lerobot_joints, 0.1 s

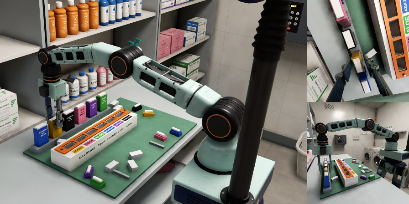R joints -1 70 -2 35 1 75 93, 727 3 101, 0 -1 -100, -100 6 0, 43. Torso joints 435. Base. Camera -256 915 847, 45 -78 -44, -85 -53 6
{"j1.pos": -0.9, "j2.pos": 70.1, "j3.pos": -1.8, "j4.pos": 35.3, "j5.pos": 1.4, "j6.pos": 74.5, "j7.pos": 93.3, "grip.pos": 31, "t1.pos": 435.5, "forward.pos": 0.0, "left.pos": 0.0, "turn_left.pos": 0.0}

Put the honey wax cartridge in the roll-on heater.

{"j1.pos": -0.9, "j2.pos": 70.4, "j3.pos": -1.8, "j4.pos": 34.5, "j5.pos": 1.4, "j6.pos": 75.0, "j7.pos": 93.4, "grip.pos": 2, "t1.pos": 435.5, "forward.pos": -0.1, "left.pos": -0.1, "turn_left.pos": 0.0}
